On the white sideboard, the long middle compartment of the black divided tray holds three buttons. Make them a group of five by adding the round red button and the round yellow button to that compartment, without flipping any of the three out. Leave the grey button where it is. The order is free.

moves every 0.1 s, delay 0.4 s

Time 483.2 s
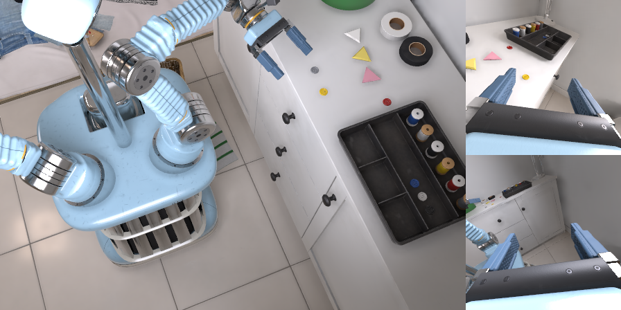C567 R386746282597523503500512401094e335733361 L541749413567530432430493429094e448725395

hold
L500499501
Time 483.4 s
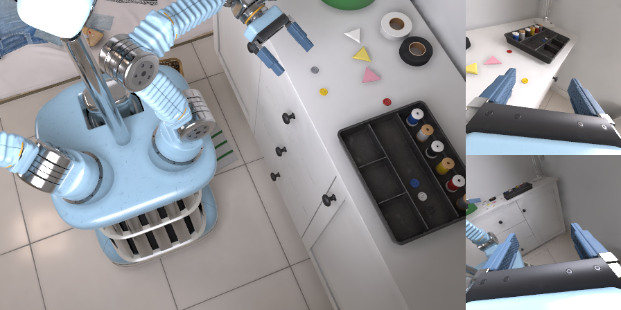C567 R387742282597523503500512401094e335728361 L541745413567530432430493429094e448720395

hold
L502499501500500500460
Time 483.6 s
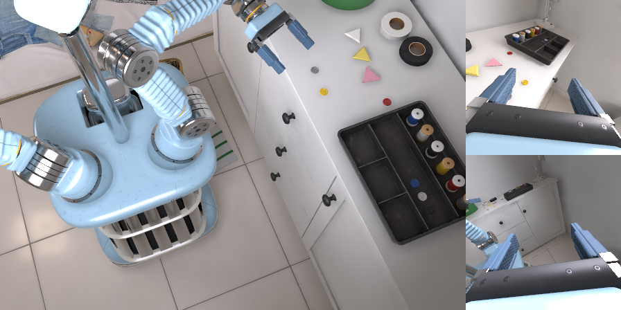C567 R386741282597523503500512401094e335725361 L541744413567530432430493429094e449716395

L509501498502501502460
L519504496504501503460
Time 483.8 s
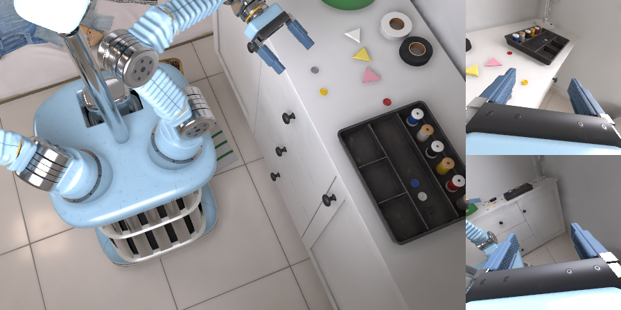C567 R386741282597523503500513401094e335725360 L541744413567530432430493429094e449716395

R501498501 L530507493508502506463
L539509491512503509500
L541509490513504510500
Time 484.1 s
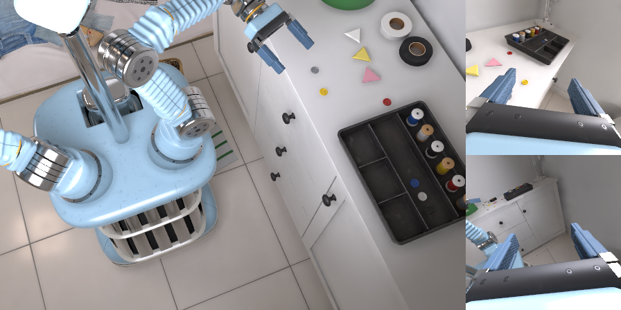C567 R386741282597523503500513401094e335725360 L541744413567530432430493429092e449716395

L540508491514504510500
L539508491514504510500
